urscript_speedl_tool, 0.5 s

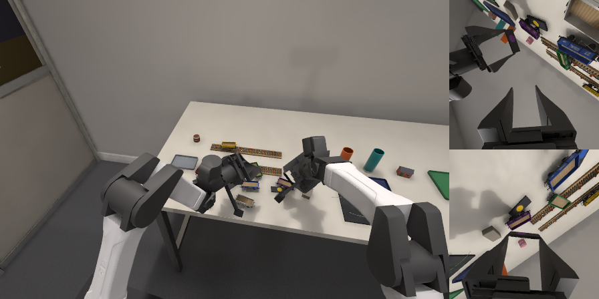R 241 621 543, 6 76 65, -59 -50 64, 61. L 104 578 539, 73 7 68, -52 69 49, 44. Camera 714, 0 66 75, 100 0 0

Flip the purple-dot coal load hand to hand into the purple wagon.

speedl(in_tool([0.008, 0.044, 0.020, 0.20, -0.46, -0.61]), a=5) # right
rq_move(61) # right
speedl(in_tool([-0.073, 0.076, -0.020, -0.13, -0.13, -0.01]), a=5) # left
rq_move(106) # left
